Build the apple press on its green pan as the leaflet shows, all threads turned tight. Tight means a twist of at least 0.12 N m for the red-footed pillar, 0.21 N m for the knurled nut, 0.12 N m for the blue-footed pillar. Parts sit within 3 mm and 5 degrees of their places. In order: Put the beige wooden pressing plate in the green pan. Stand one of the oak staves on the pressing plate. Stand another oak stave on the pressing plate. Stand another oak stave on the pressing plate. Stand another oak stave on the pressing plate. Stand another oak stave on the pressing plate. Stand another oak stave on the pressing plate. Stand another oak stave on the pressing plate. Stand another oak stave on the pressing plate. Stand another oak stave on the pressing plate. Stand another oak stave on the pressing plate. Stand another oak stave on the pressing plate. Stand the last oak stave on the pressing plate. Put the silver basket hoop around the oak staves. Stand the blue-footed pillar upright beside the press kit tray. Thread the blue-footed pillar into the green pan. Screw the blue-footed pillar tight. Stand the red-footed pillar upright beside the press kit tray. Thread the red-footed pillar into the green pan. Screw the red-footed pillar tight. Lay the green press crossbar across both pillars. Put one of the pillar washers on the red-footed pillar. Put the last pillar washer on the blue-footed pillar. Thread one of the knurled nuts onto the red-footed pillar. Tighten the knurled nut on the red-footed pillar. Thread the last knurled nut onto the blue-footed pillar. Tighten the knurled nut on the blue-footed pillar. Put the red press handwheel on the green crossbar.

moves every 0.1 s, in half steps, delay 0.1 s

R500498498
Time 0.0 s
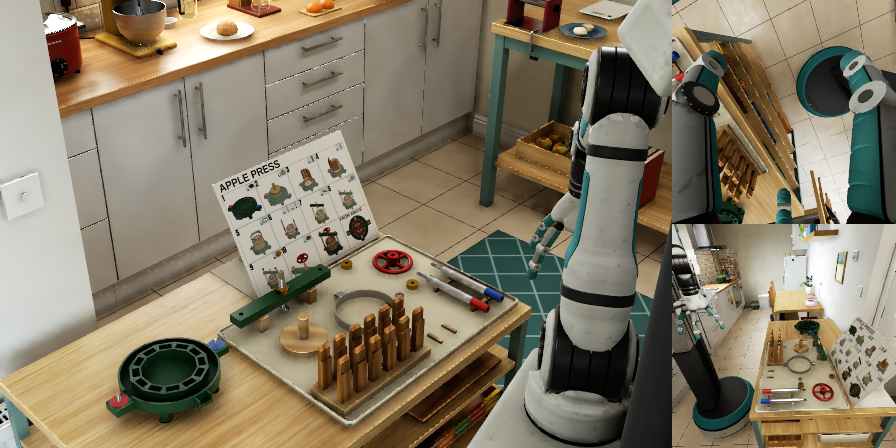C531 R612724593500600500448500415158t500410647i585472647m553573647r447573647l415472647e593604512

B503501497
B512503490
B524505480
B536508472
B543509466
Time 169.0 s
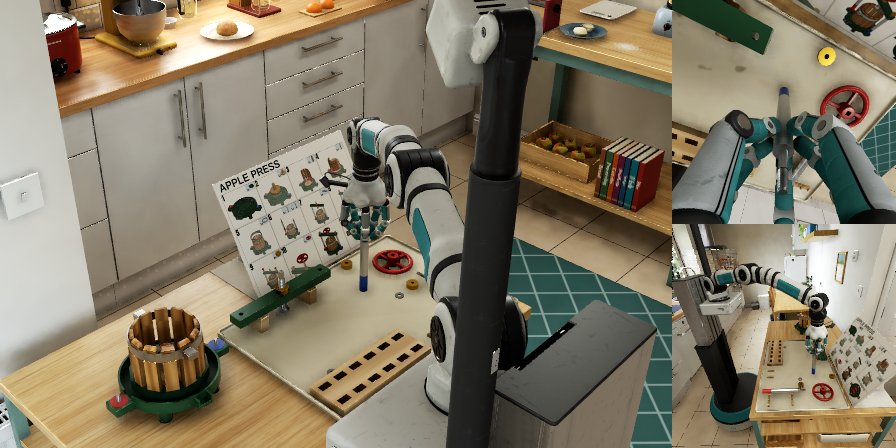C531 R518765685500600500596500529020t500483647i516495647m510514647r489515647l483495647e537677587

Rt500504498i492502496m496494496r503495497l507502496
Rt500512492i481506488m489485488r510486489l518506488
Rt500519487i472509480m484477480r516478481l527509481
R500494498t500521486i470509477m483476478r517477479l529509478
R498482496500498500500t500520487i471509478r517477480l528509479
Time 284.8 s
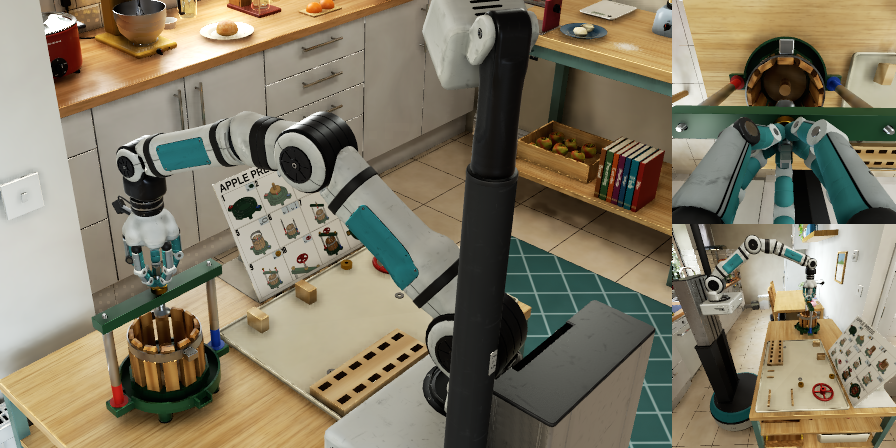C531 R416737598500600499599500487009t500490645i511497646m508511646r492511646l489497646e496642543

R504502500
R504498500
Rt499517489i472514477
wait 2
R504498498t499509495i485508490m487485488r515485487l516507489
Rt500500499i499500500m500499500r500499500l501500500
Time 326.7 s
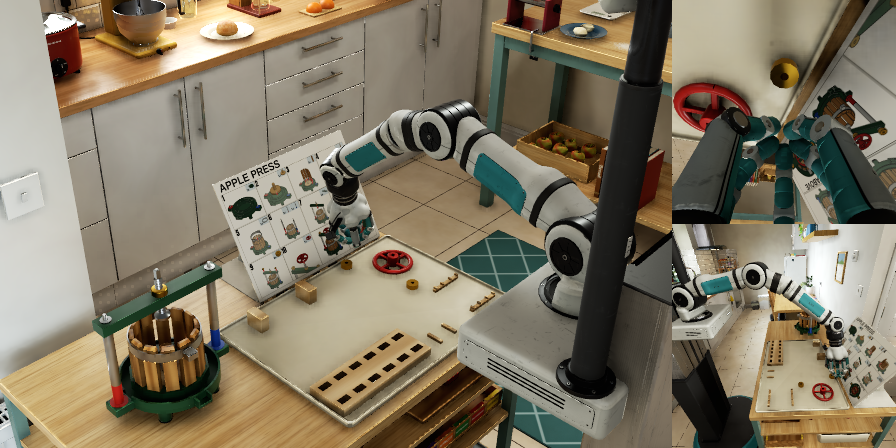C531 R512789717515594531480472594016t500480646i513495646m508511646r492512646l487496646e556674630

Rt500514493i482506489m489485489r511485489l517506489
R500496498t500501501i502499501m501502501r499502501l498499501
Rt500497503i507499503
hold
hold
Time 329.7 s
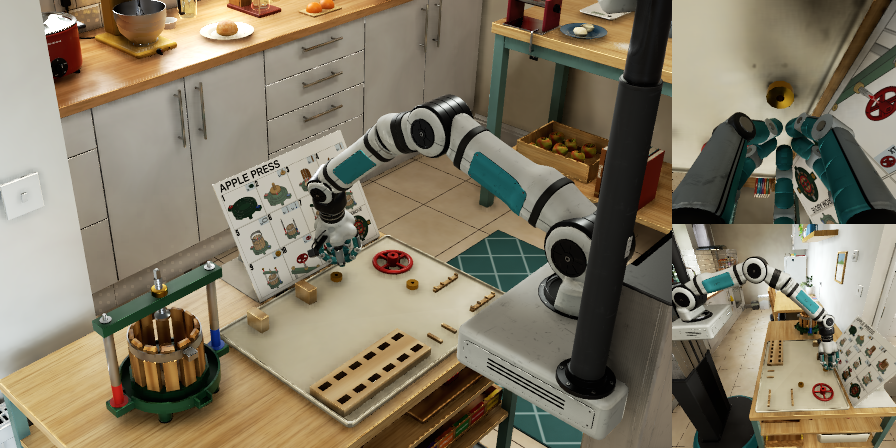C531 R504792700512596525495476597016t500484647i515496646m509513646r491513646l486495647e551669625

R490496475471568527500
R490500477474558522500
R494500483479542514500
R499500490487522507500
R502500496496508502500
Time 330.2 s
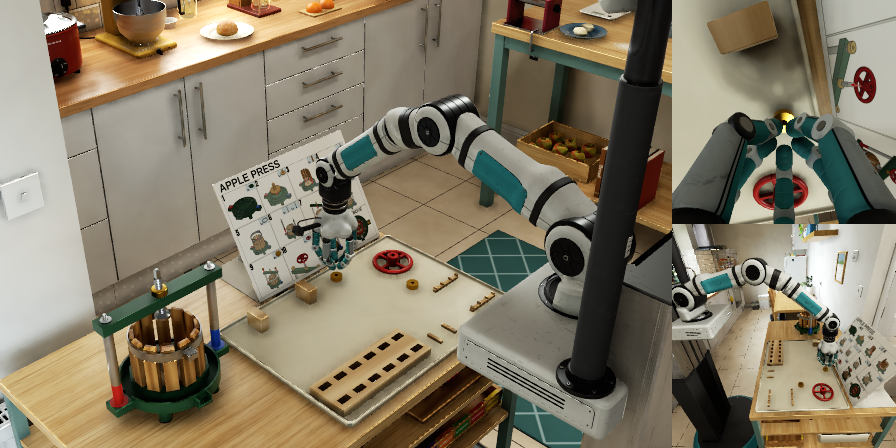C531 R501791694500600501544499590016t500484647i515496646m509513646r491513646l486495647e554670628

hold
hold
Rt500498500i501499500m501501500r499501500l498500500
R502498500t500495500i505498500m503504500r497504500l494499500
Rt500492500i508497500m505507500r495507500l491498500
Rt500490500i510497500m506509500r494508500l490497500
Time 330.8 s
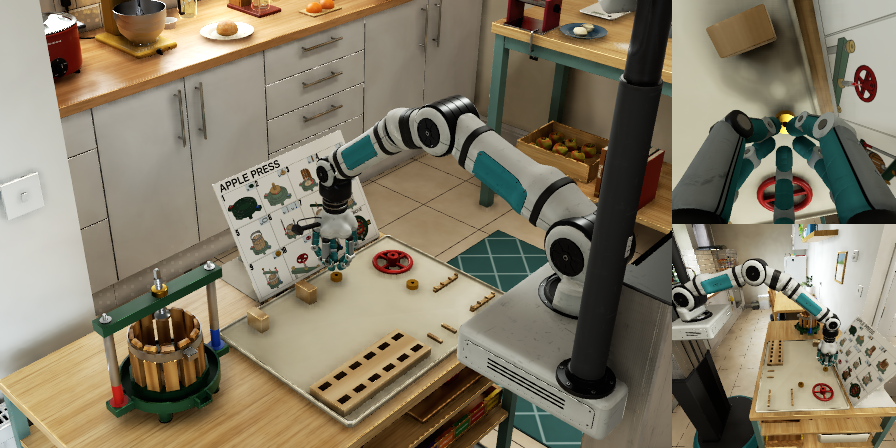C531 R501791694500600500546500589022t500480647i518494646m511515646r489515646l482494646e555671628

Rt500492500i508497500m505507500r495507500l492497500
hold
hold
hold
Rl499500500
R504508500
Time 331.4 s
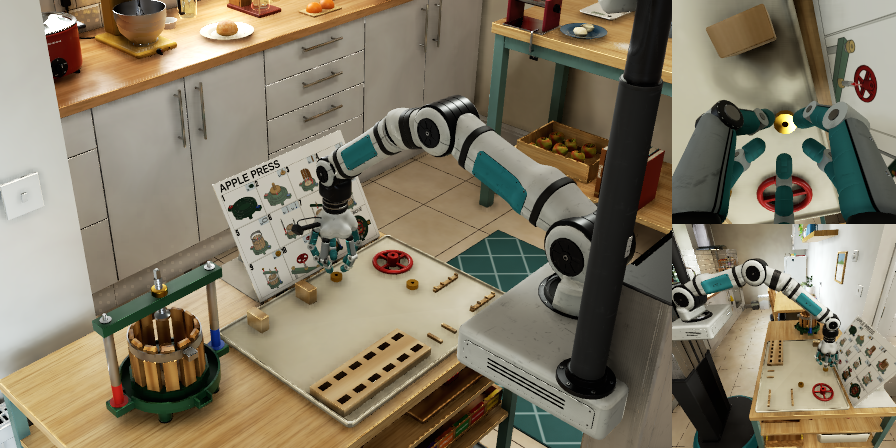C531 R501791694500600500546500589041t500471647i527491646m516523646r483523646l473491646e555671628

R504520502
R506534503
R504540502
R504536502
R502524500
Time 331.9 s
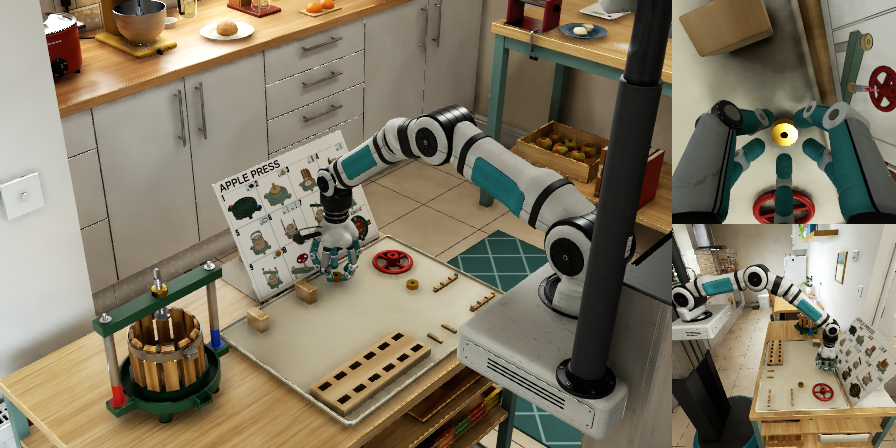C531 R501799694500600500546500589042t500471647i527491646m516523646r483523646l472491646e554677630

R502510500
hold
hold
R502498498t500502500i499500500m500499500r500499500l501500500
Rt500505500i496501500m498496500r502497500l504501500
Rt500505500
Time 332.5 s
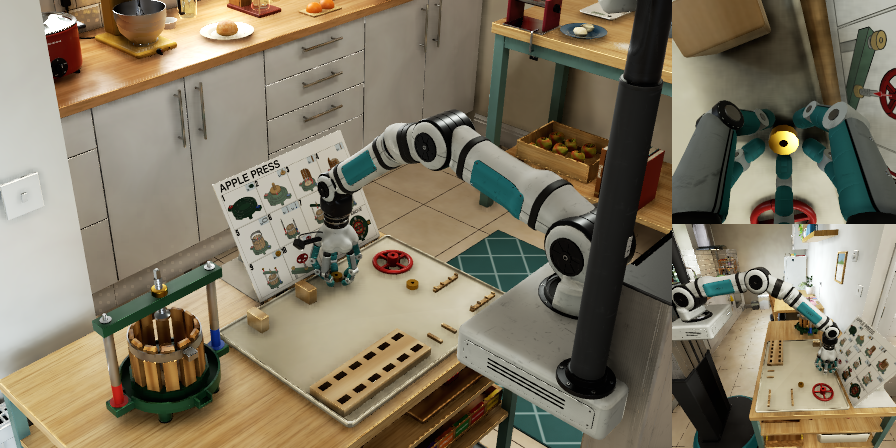C531 R501802695500600500546500589040t500472647i527491646m516523646r483523646l473491646e554679630

Rt500505500i496502500m497496500r503497500l504501500
Rt500505500i496502500m497496500r503497500l505502500
Rt500505500i496502500m497496500r502496500
Rt500506500i496501500m497496500r502496500l505502500
Rt500500499i496501500m500500499r502496500l505501500
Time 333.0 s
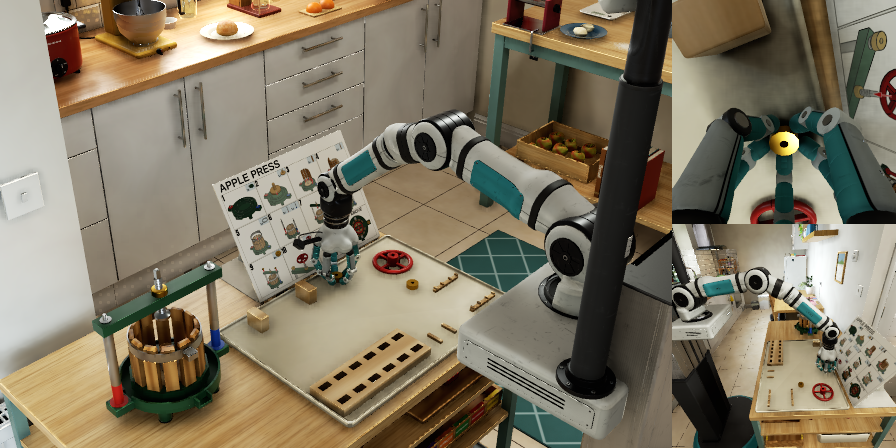C531 R501802695500600500546500589028t500479647i521494646m513518647r487518647l479493647e554679630

Ri496501500m500500499r500501500l501500500
Rt500504499i499500500m498498499r501498499l502501499
Rt500512495i489503494m492488494r507489494l512504493
Rt500519491i479507487m486480487r514481487l522507486
R502496500
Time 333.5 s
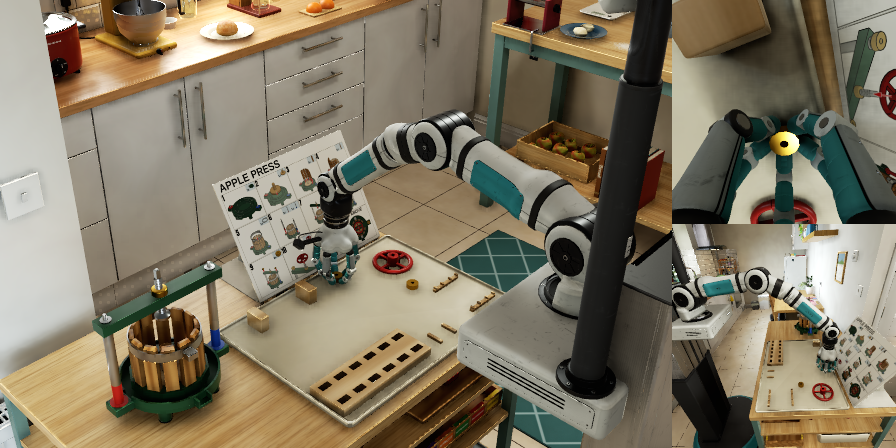C531 R501802695500600500546500589025t500481647i518494646m512517646r488517647l481494646e554679630

R504480498i481507488m487482488r512482488l520506488
R507464495t500516491r511481488
R520446478
R538438455
R554446435t500517490i481507487m487481487r512480486l522506487
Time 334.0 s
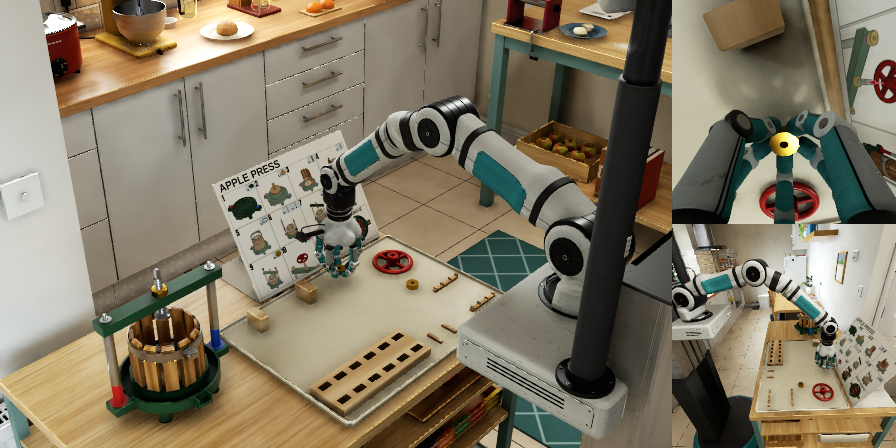C531 R504794691500600500546500589024t500481647i517494646m511517646r488517646l482494646e555671629

R565464422t500516491i482507488m488482488r511481487l520506488
R568480416
R568488420t500518490i480508486m487479486r513479485l523507486
R552494439t500517491i481507488m488481487r512480487l521506487
R534498461t500518490i480508487m487479486r513478485l523507486
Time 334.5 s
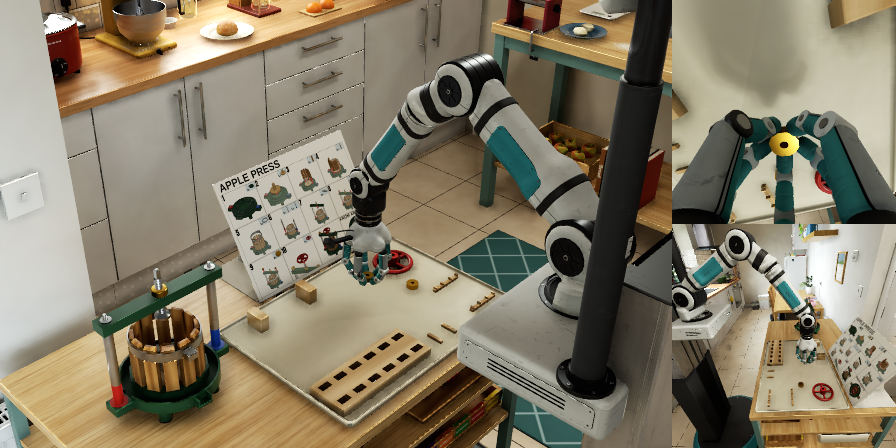C531 R521787671500600501545500589024t500482647i517495646m511517646r488517646l482494646e562647620

R516500481t500517491i482507488m488481487r511480487l521507488
R507498495t500516491m489482488l520506488
Ri482507489
hold
B500501500
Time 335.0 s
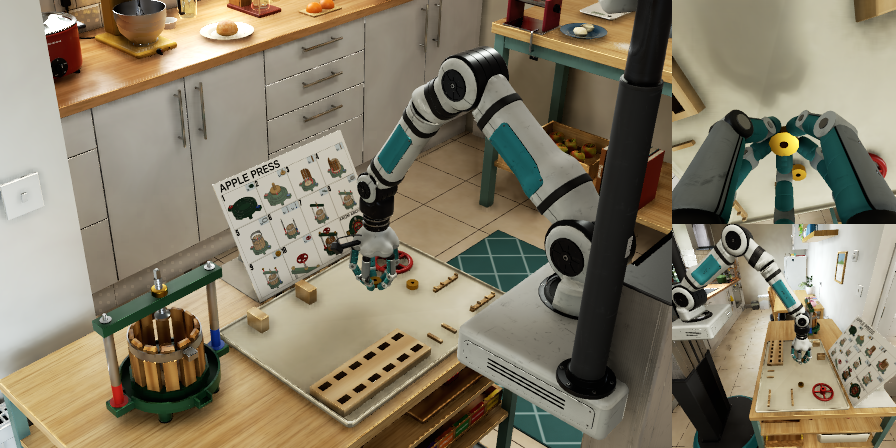C531 R523787667500600500545500589024t500481647i517494646m511517646r488517646l482494646e563644618

B500506500
B500517500
B500529500
B500540500
B500549500
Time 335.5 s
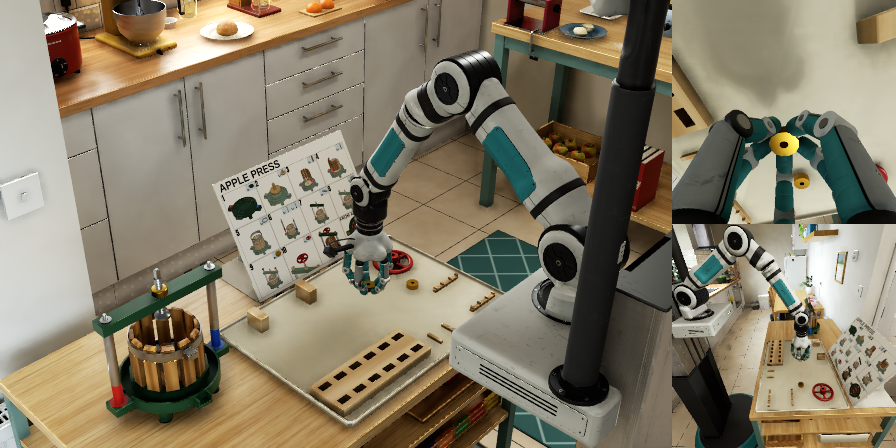C531 R518787662500600500546500589024t500481647i517494646m511517646r488517646l482494646e559644614

Rt500518490i480508486m487479486r512478485l523508486 B500556500
Rt500520489i477509484m486477484r514476483l525508484 B500561501
Rt500522487i475510482m484475481r515474480l528509481 B500563501
Rt500517491i482508488m489481488r511479487l521507487 B500563500
Rt500516491i483507489r510480487l520507488 B500560500
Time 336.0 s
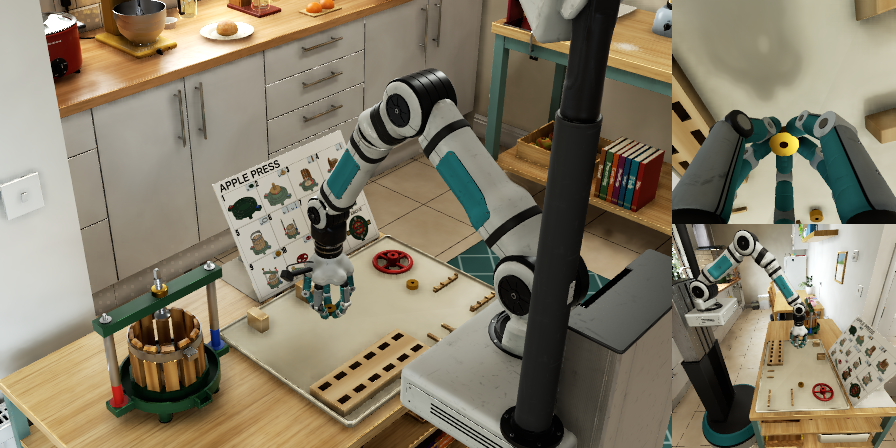C531 R495787638500600500545500589023t500481647i517495646m511516646r488517646l482494646e537644592

B500556500
B500549501
Rt500518490i480508487m488479486r512478485l523508486 B500540501
Rt500520488i477509484m486477484r514476483l526508483 B500529500
Rt500522487i475510482m485475482r515474481l528509481 B500517500
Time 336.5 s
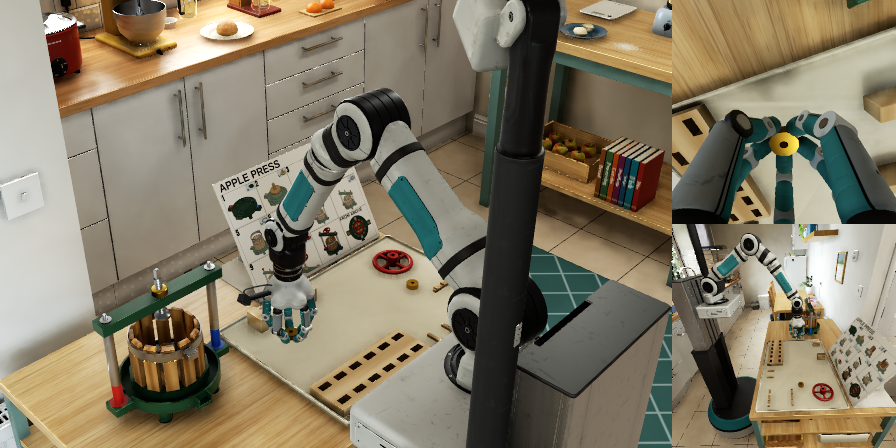C531 R476787619500600500545500589024t500481647i517494646m511516646r488517646l482494646e518644572

Rt500517491i482508488m489481488r511479487l521507487
Rt500516492i483508489r510480488l520507488
hold
Rt500516491m490482488r510480487
hold
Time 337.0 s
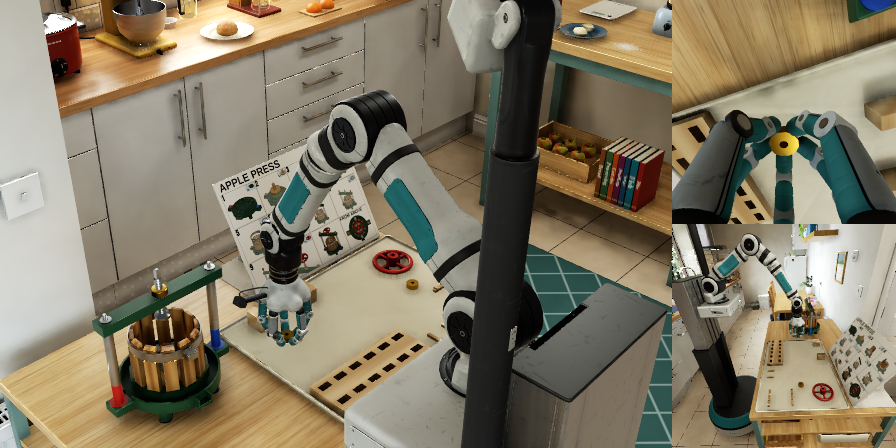C531 R475787618500600500545500589024t500481647i517494646m511516646r488517646l482494646e515644569

hold
hold
hold
R502482500
R502462498
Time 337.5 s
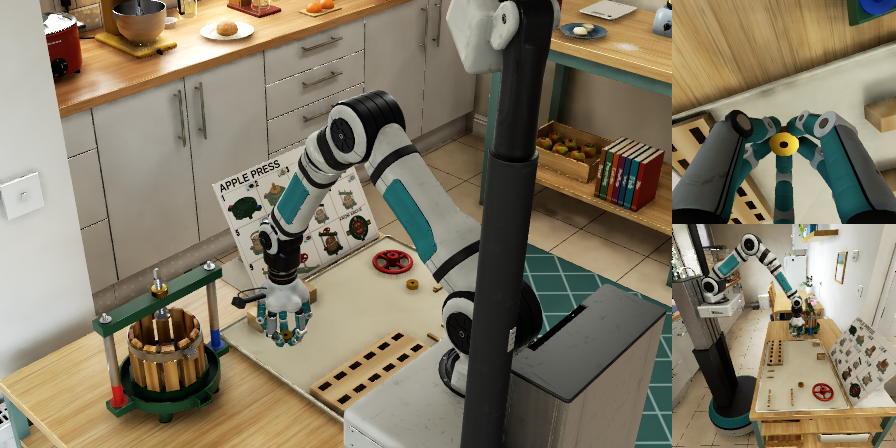C531 R475787617500600500545500589024t500481647i517495646m511516646r488517646l482494646e515644568

R500434498500498500500
R496410498500492500500
R487386493500478500500t499517491i481508488m489480488r511478486l522508487
R477372486500462500500t499519489i479509485m487478485r512476483l524508484
R462368478500440500500t499521487i476510483m486476483r514474481l527509482
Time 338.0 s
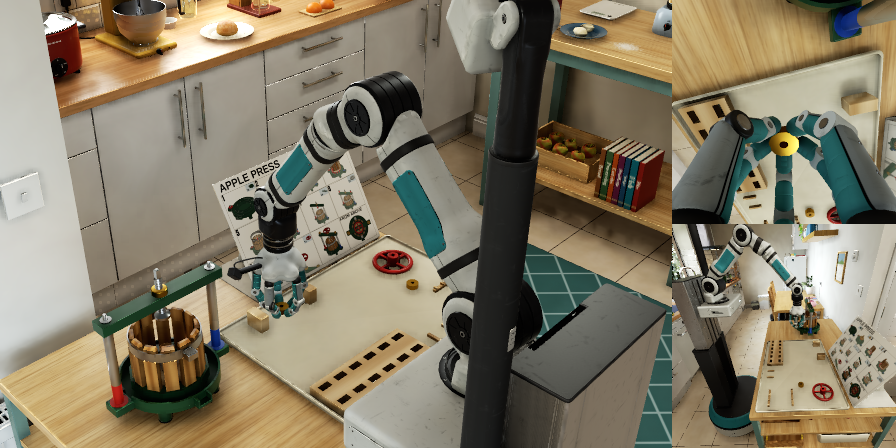C531 R472764616500600500535500594024t500481647i517495646m511516646r488517646l482494646e520633561

R448378473498424500500t499522487i475510482m485475482r515473480l528510481
R448406473498426498500t499522487
R454434476500432500500t499522487
R458448478500436500500
R460450478498438500500
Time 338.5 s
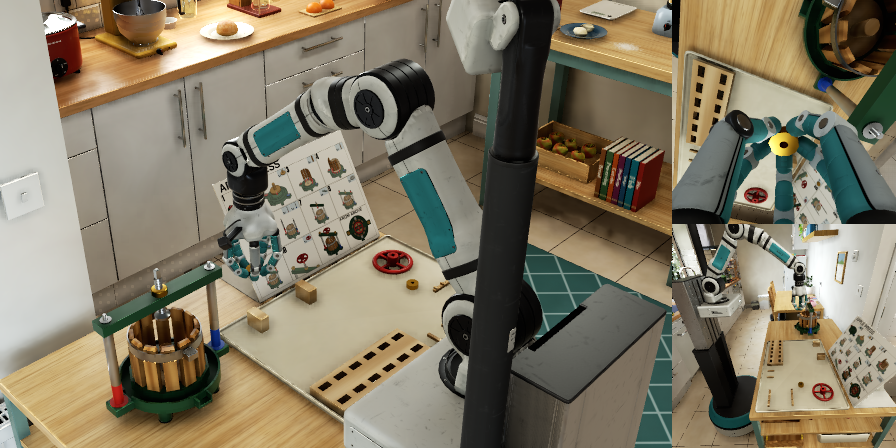C531 R460738609500600501472499596023t500482647i517495645m511516646r488517646l482495646e523623549

R458456476498436500500
R458464476500434500500
R458466476500434500500
R456466476500434502500
R456472476500434502500
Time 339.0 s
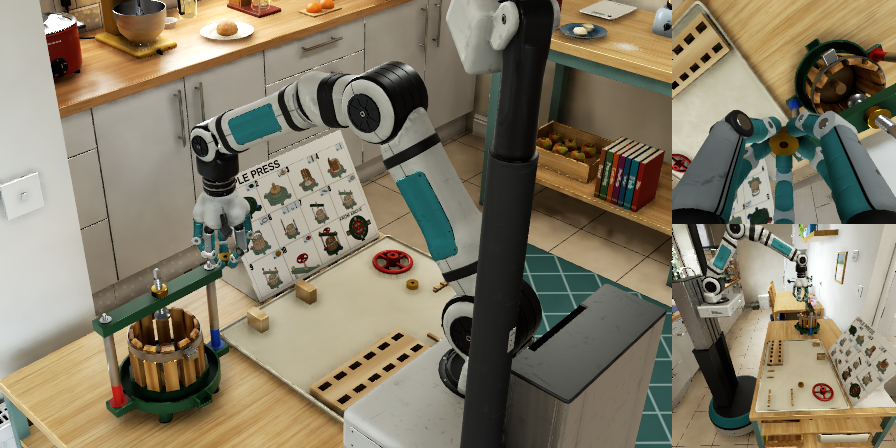C531 R447728603500600500422500562023t500482647i517495645m511516646r488517646l482495646e520623545

R456476476500434500500
R456478476500434500500
R456478476500434500500
R456482476500434500500
R458486476500434500500
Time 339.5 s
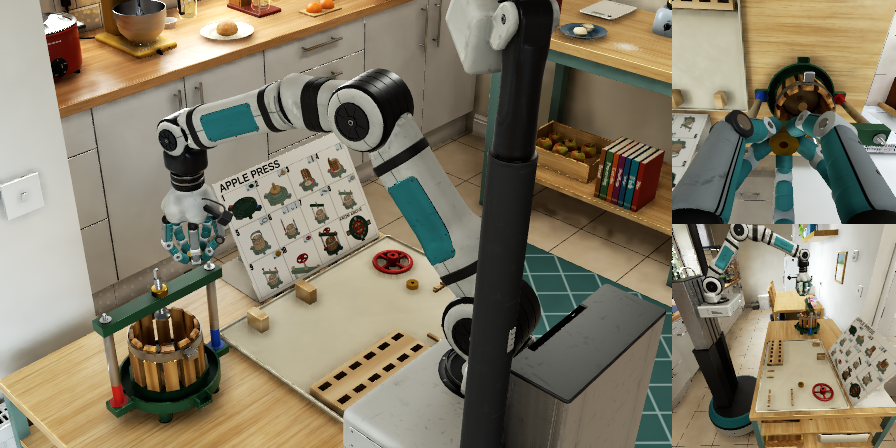C531 R434722597500600500400500505023t500482647i517495645m511516646r488517646l482495646e515625543

R456488476500434502500
R456488476500434502500
R456490476500434500500
R458494476500434500500
R456496476500434502500
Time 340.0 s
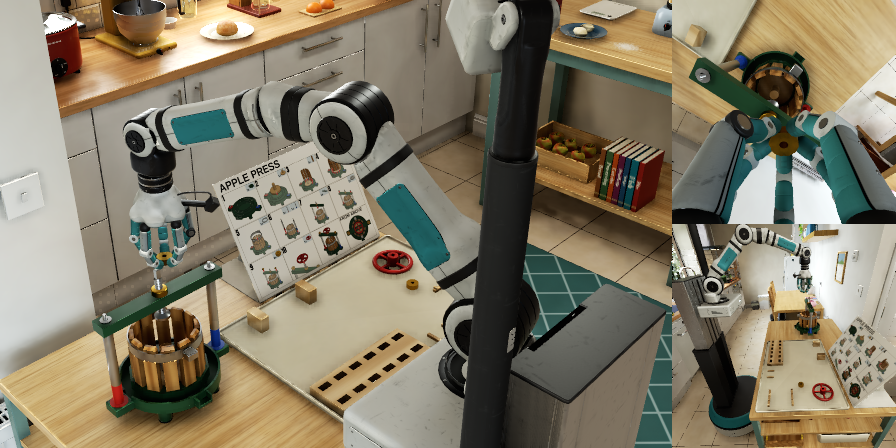C531 R422720590500600500416500446023t500482647i517494645m511516646r488517646l482495646e509629542

R456496476500434502500
R458500476500434500500t499522487i476511482m486475482r514472479l528509480
R458506476500436500500
R456506476500436500500
R454510474500432502500
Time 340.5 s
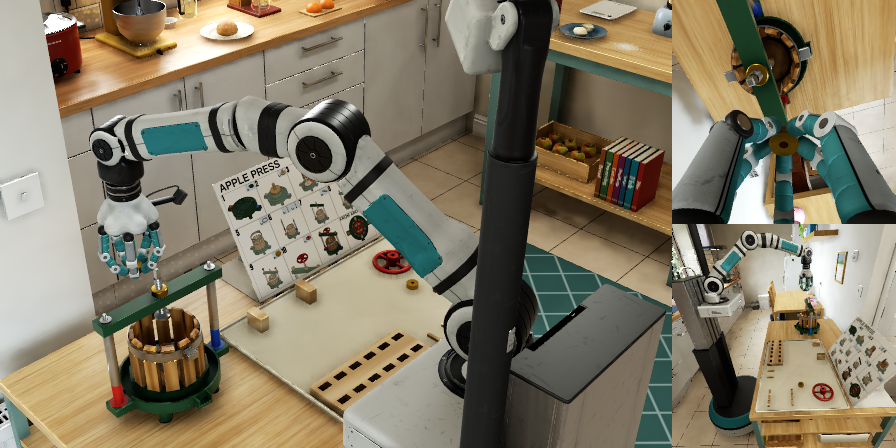C531 R409720583500600500463500407023t500482647i517495645m511516646r488517646l482494646e500636541

R445528469500418502500
R437548466500410502500
R456552476500438500500
R485542491500474500500
R502520498500494502500
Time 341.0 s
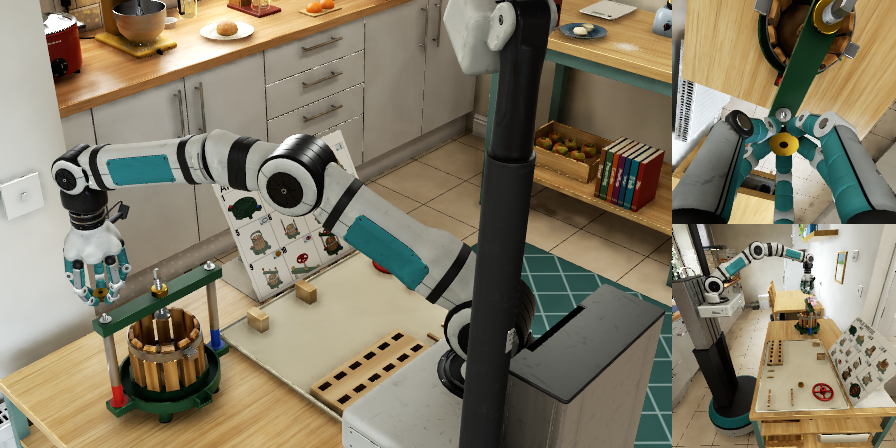C531 R395731576501600500526500403023t500482647i517495645m511516646r488517646l482494646e489650540

R506504501
R504496500500500502500
hold
R504500500
R504508500
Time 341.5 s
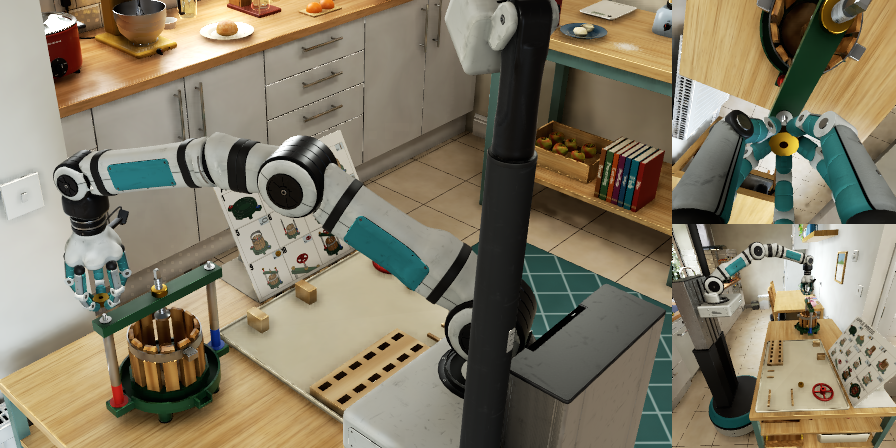C531 R395733576500600500527500404023t500482647i517495645m511516646r488517646l482494646e489651540

R504514500t499522486l528510480
R504520500t499522486
R504518502t499522487
R504514500t499522487
R504512500t499522487
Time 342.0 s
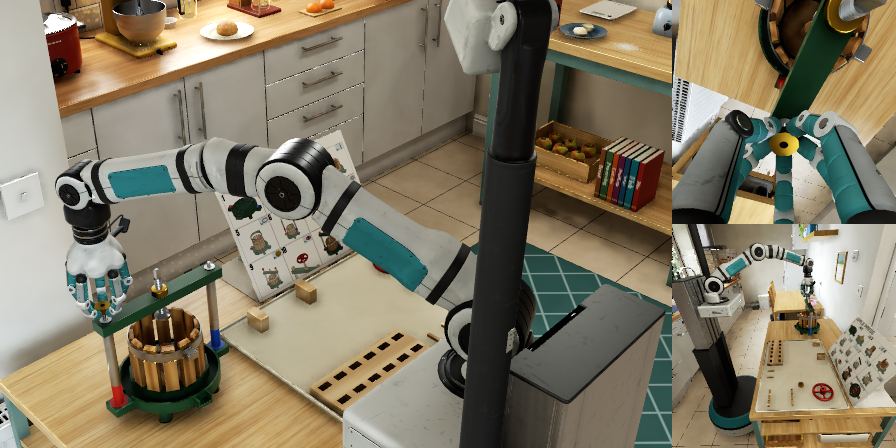C531 R395738577500600500527500404023t500482647i517495645m511516646r488517646l482494646e488652541

R504510500t499516491i483509489m491481488r509478486l521508487
R504510500t499516492m491481489r509478487
Rt499516491l521507487
Rt499516491i483508489
R504500500t499516491r509478486
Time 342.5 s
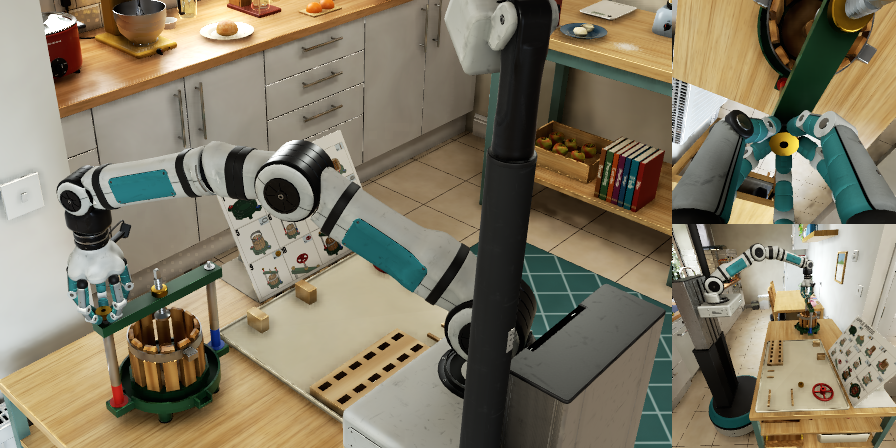C531 R395740577500600500527500404024t500481647i517495646m511516647r488517646l482494646e488653541

Rt499516491
R504500500500502500500t499516492m492481489r509479487l520508488
R502500498500516500500t499515492i484508490m492482489l519507488
R502500498500536500500t499515492i485508491m492482490r508480488l519507489
R502500498500566500500t499514493i486507491m493484491r507481489l518507490
R502500498500594500500t499512493i488507492m494486492r506483490l515506491
R502500498500606500500t499512494i489507493m495486493r506483491l515506492
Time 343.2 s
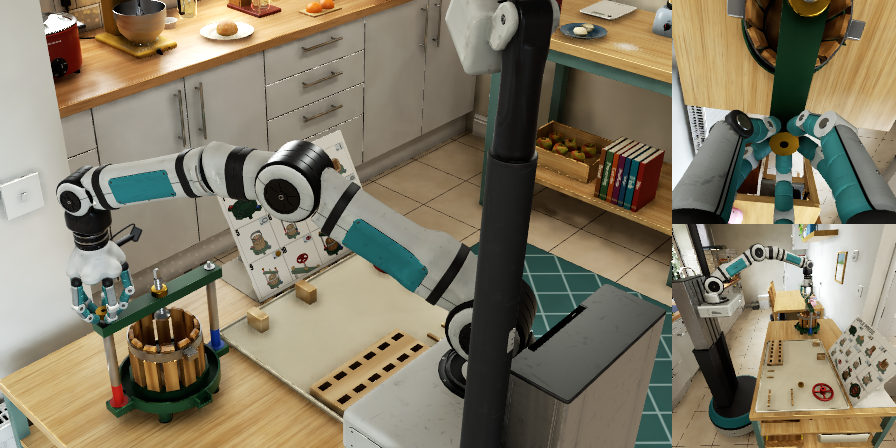C531 R395740577500600500491500400024t500481647i518494646m512516647r488517646l482494646e488653541

R502500498500608500500t499511495i490507494m495487494r505484492l514505493
R502500498500608500500t499511495m495488494r505485492l513505493
R502500500500608500500t499511495i490506494m496488494
R502500500500608500500t499511495
R502500500500608502500t499511495i491506495m496489495r504485493
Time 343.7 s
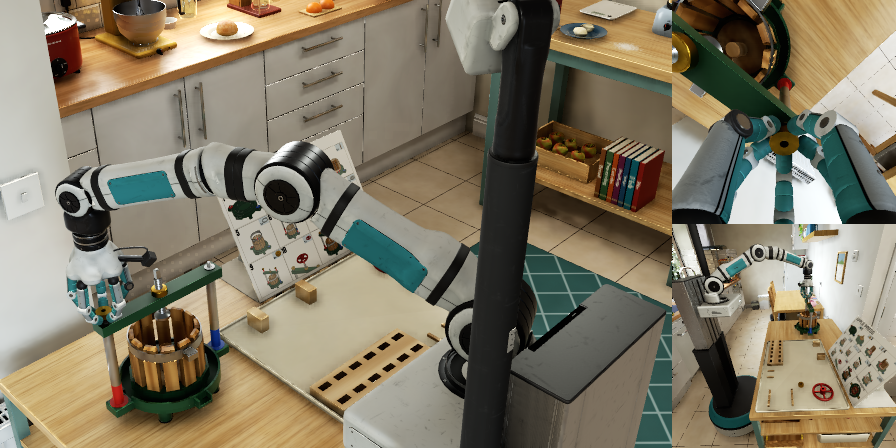C531 R395740576500600500412501453025t500480647i518494646m513516647r488517646l482494646e487653541

R502500500500608502500t499511495l512505493
R504500500500608502500t499511495
R502500500500608500500t499511495r504486493
R502500500498608500500
R502500500500608502500
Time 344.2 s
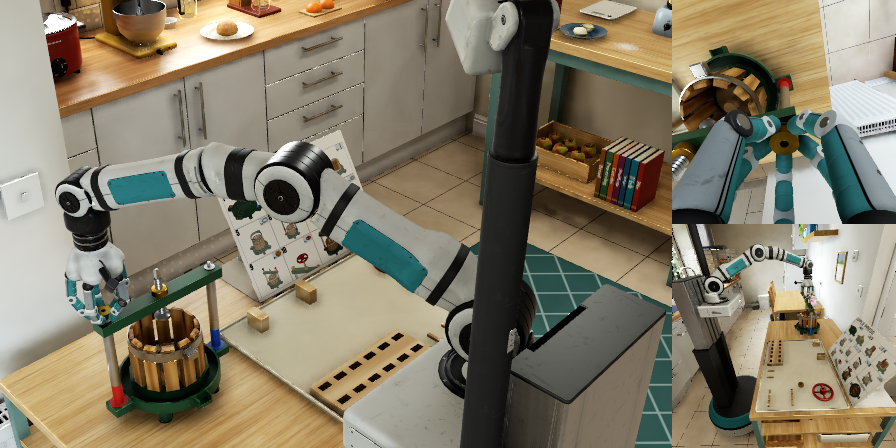C531 R395740576500600500413500549025t500480647i518494646m513516647r488517646l482494646e487653541

R504500500500608502500
R504500500500608500500
R504500500500608500500
R504500500500606500500t499511495m495490495l512504494
R504500500500606500500
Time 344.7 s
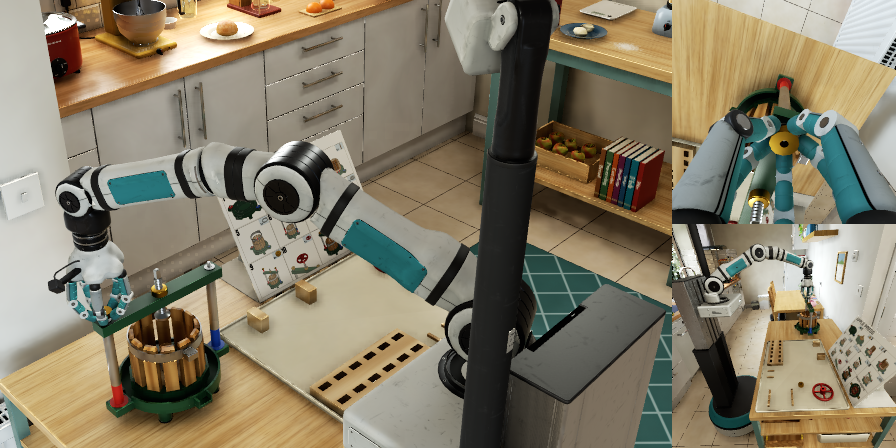C531 R395740576500600500493500600025t500480647i518494646m513516647r488517646l482494646e488653541

R504500500500608500500
R504500500500608500500
R504500500500608500500
R504500500500608500500
R504500500500608500500
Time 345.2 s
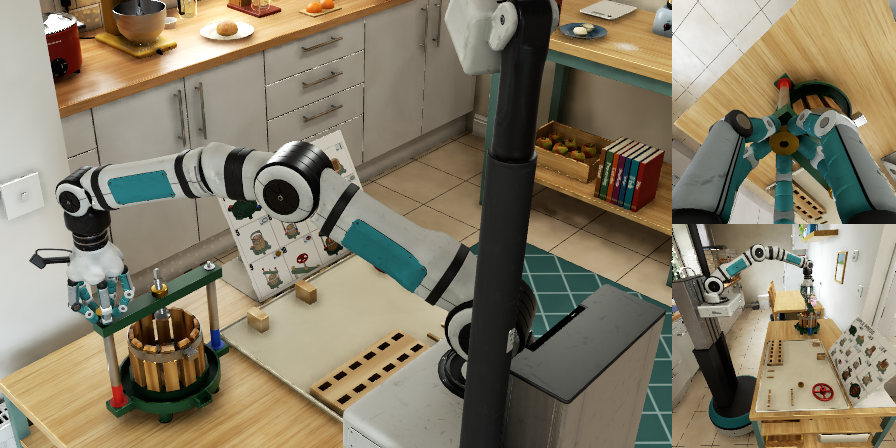C531 R395740576500600500580500560025t500480647i518494646m513516647r488517646l482494646e488653541

R504500500500608500500
R504500500500606500500
R504500500500572500500
R504500500500530500500
hold
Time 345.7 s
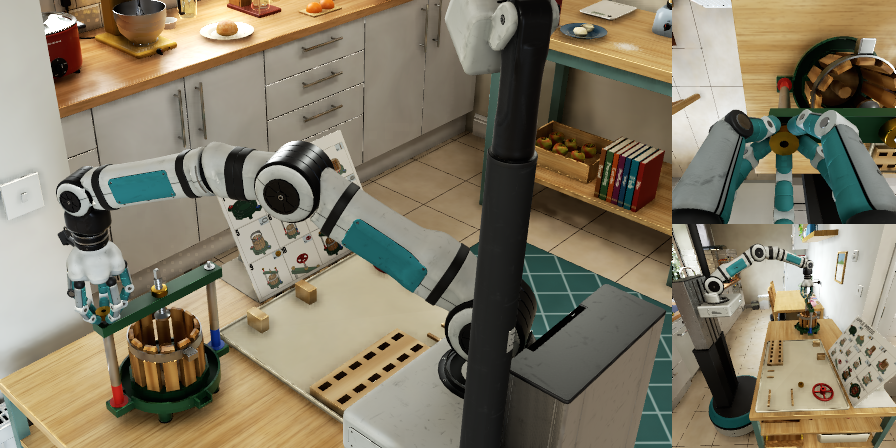C531 R395740576500600500599500483025t500481647i518494646m513516647r488517646l482494646e488653541

hold
R504500498500498500500t499509495i492505495m495491495r504489494l511503494
R504500498500494500500t500504498i497502498m498496498r501495498l505501498
R504500498500488500500t500499500i501500500m501500500r499500500l499500500
R504500500500476500500m501500500
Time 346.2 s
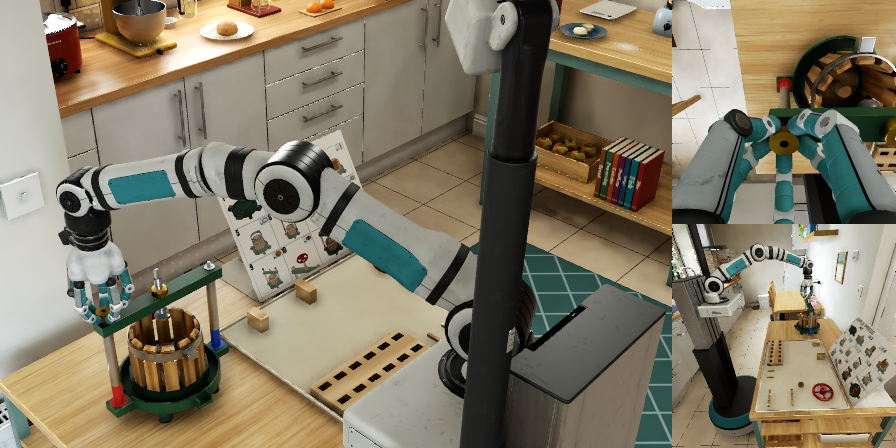C531 R395740576500600500599500485026t500480647i519494646m512517647r488517647l481493647e488653541

R504500500500444500500t500499500m501500500r500501500l499500500
R504500500500412500500i501500500m501500500r500501500
R504498498500398500500t500498500i502499500m501502500r499502500l498500500
R504496498500396500500t500495500i505497500m502504500r497504500l495500500
R504496500500396500500i505497500m501503500
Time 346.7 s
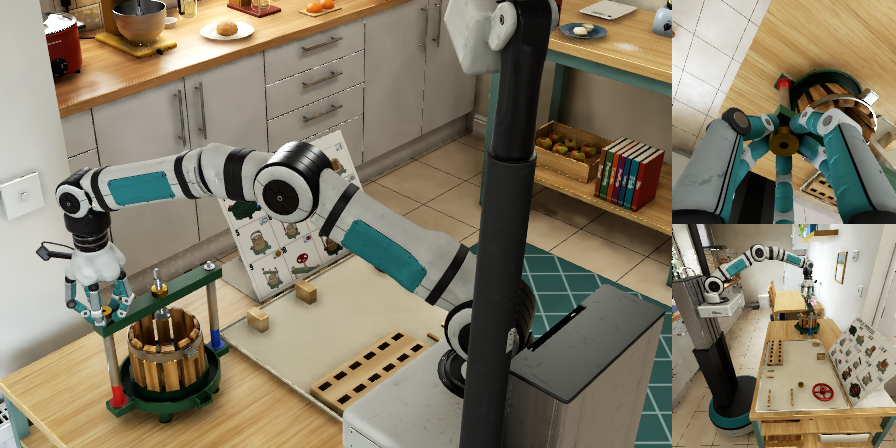C531 R395741576500600500586500550030t500477648i521494647m514519647r486519647l479493647e487653541

R504498500500398502500t500498499i503499500r499502500l498499500
R504498500500398502500i501500500r501500500
R504496500500396500500i499500500r501499500
R504498500500396500500i499500500
R504498500500396500500
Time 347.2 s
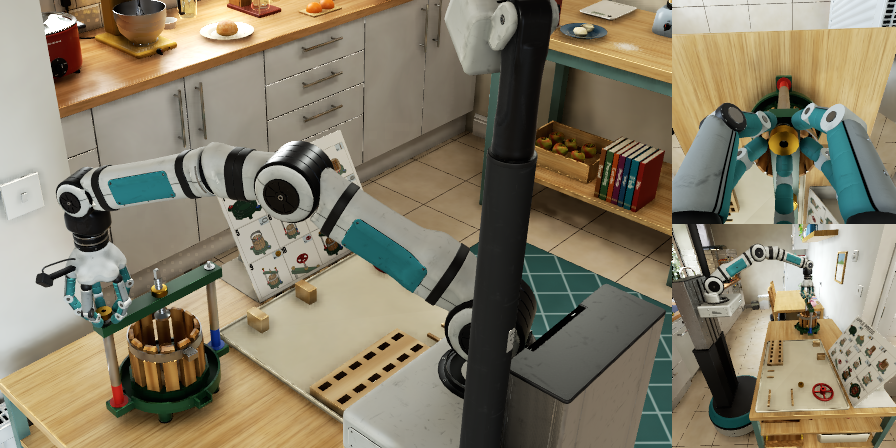C531 R395741576500600500508500600035t500475647i525492646m515521647r485521647l475492647e488653541

R504498500500396500500
R504496498500396500500
R504498498500396500500
R502498500500396500500
R504498500500396500500
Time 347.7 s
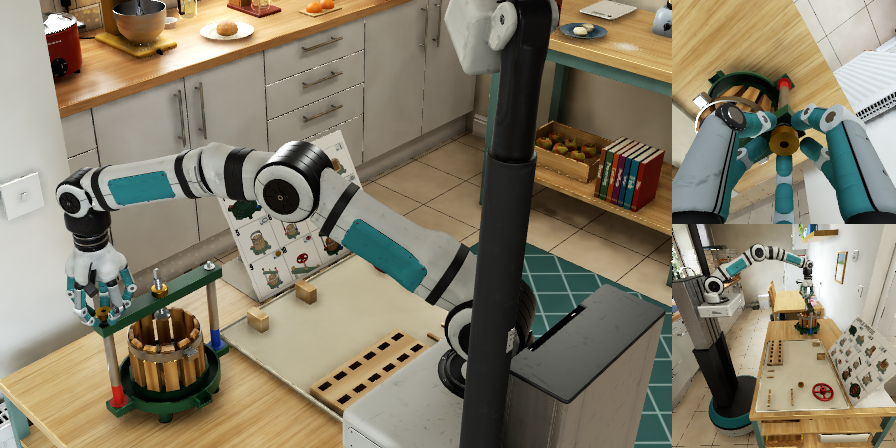C531 R395741576500600500422500563035t500475647i524492646m515521647r485521647l476492647e488653541

R504498500500396500500
R504496500500396502500
R504498500500398500500
R504496500500398500500
R502498498500396500500
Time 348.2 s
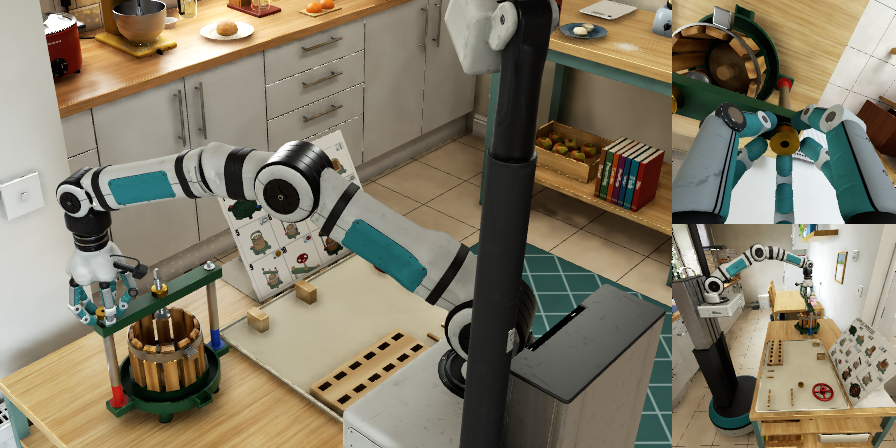C531 R395741577500600500404500471035t500475647i524492646m515521647r485521647l476492647e488653541

R504498498500396500500
R504498500500396500500
R504496500500396500500
R504498500500396502500
R504498498500396502500
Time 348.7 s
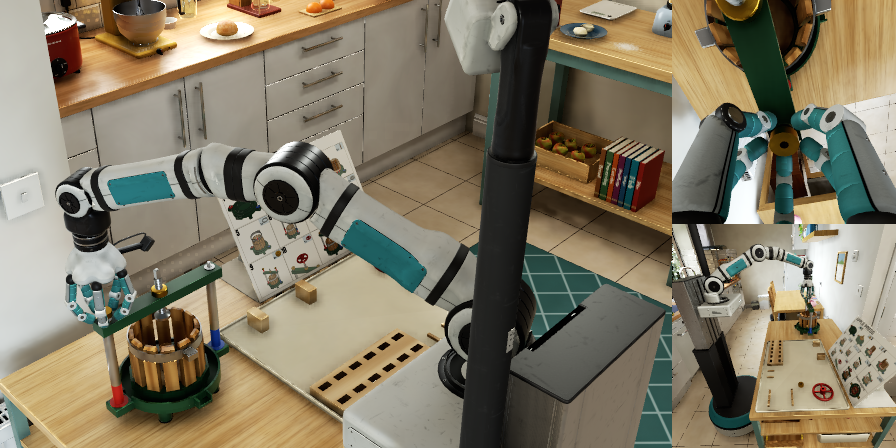C531 R395741576500600500470500405035t500475647i524492646m515521647r485521647l476492647e487653541

R504496500500396500500
R504498500500396500500
R504498500500396500500
R504498500500398500500
R502496500500406502500
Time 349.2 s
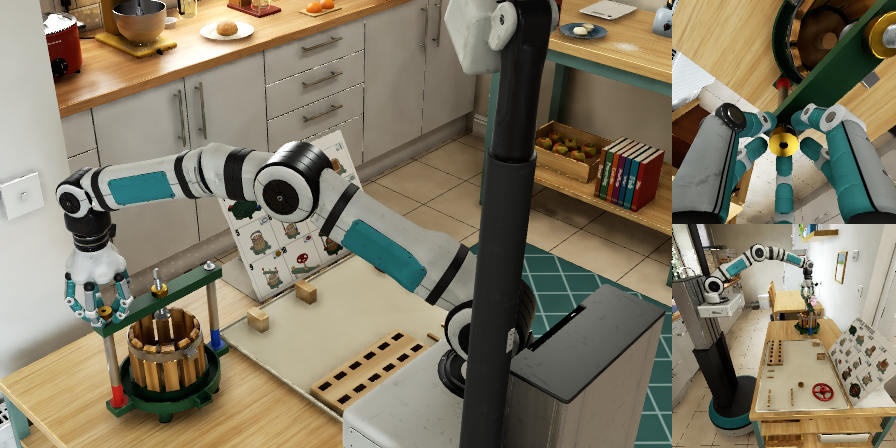C531 R395741576500600500562500421035t500475647i524492646m515521647r485521647l476492647e487653541

R502498500500444502500
R504496500
R504498498500498500500
hold
Rt500502500i498501500m498497500r501498500l503501500
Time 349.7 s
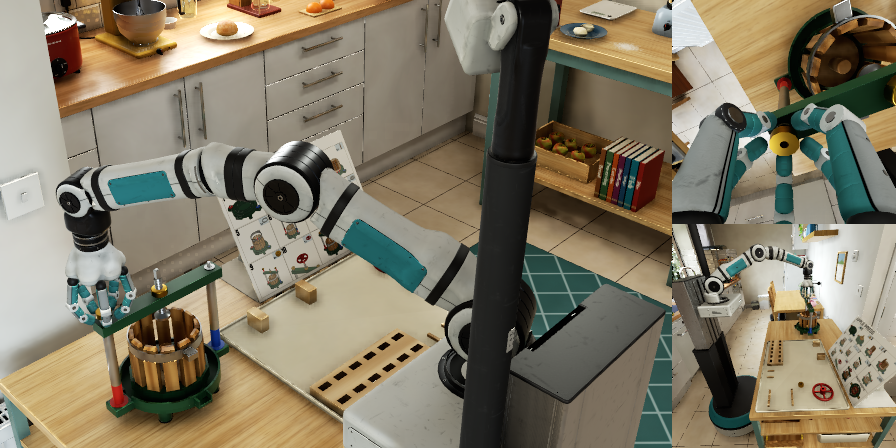C531 R395741576500600500585500447035t500475647i524492646m515521647r485521647l476492647e488653541

R504498500500502500500t500505500i496502500m496495500r503496500l506502500
R504498500500506500500i496502500m496495500r503496500
R504496500500508500500t500505500i495501500m496494499r503495500l506502499
R504496500500512500500t500505500i495501500m499498499r503495500l501501499
R504498500500520500500t500501499i498501499m497496498r501498499l504502498
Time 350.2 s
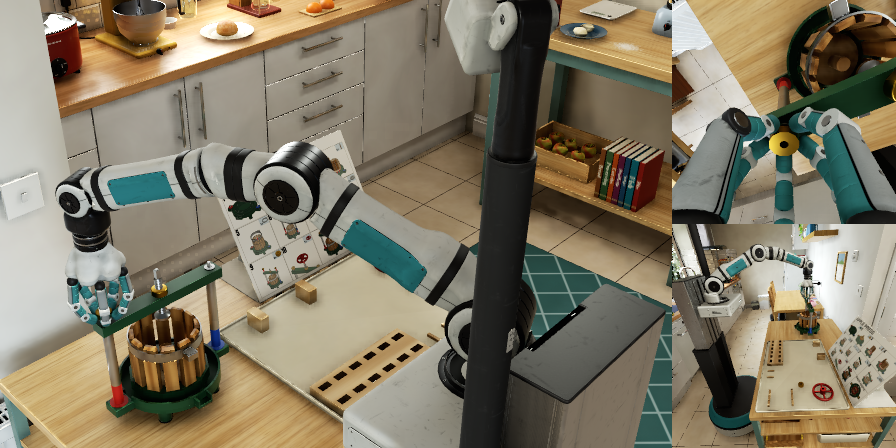C531 R395741576500600500582500443026t500479647i521493647m512517648r488517647l480493648e487653541

R504498500500536500500t500504497i494503496m494492495r504494496l509503496
R504498500500566500500t500507496i490504494m491489493r507490493l514504494
R504498500502592500500t500509496i488504494m490488492r507489493l515504493
R504496500502604500500
R504496500500608502500t500508496i489504494r507490494l514503493
